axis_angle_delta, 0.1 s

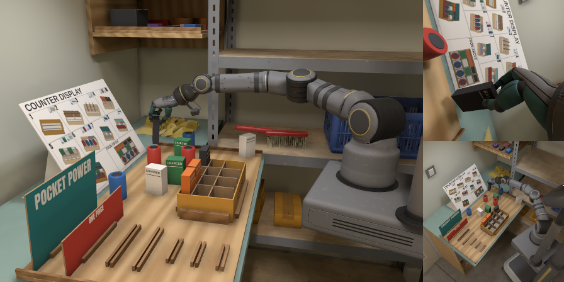R 753 -22 132, 49 -12 -86, 70 64 32, 10, tips 12 22 104, 13 52 105, 5 37 57. Base. Camera 5 933 461, 46 -83 -32, -87 -48 1

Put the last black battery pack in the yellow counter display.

position: -1.7 6.2 3.5; rotation: 0.00 0.00 -1.00 3.5; gripper: 0.0; thumb: 0.1 1.2 -0.3; index: 0.1 -1.0 -0.3; middle: 0.0 0.0 -0.1
base: 0.0 0.0 0.0
